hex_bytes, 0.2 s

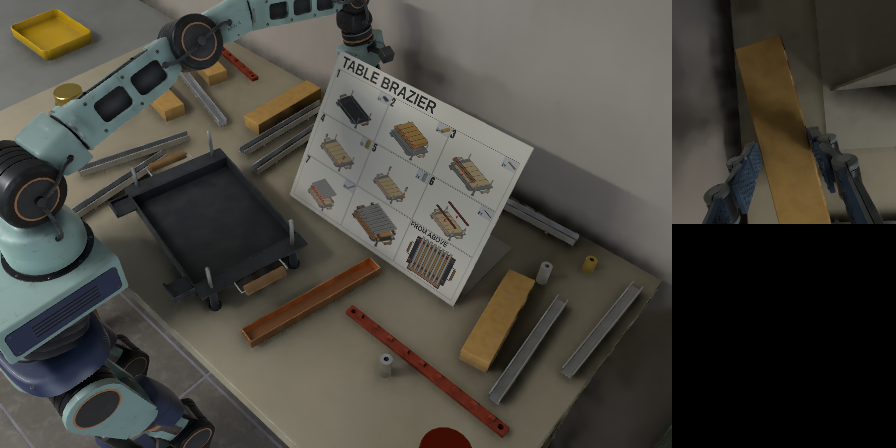R 94 865 1172, 23 97 -7, -54 7 -84, 53. Base. Camera 963, 0 72 69, 100 -1 0

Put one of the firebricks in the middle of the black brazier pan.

84E7E86A8800800800B54800800800
